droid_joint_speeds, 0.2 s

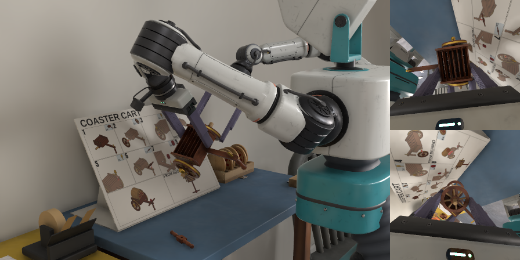R joints 119 35 -106 107 -56 46 123, 444 30 208, 11 63 -77, -84 -35 -41, 83. L joints 129 40 -126 98 -30 61 114, 445 85 193, -10 -56 -82, 99 -17 -1, 88. Torso joints 283. Camera -361 1077 492, 62 -76 -21, -78 -63 -1

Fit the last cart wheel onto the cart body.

[0.00, -0.01, 0.00, -0.01, 0.01, 0.01, 0.00, 0.19, 0.00, 0.00, 0.00, 0.00, 0.00, 0.00, 0.00, 0.42, 0.000]
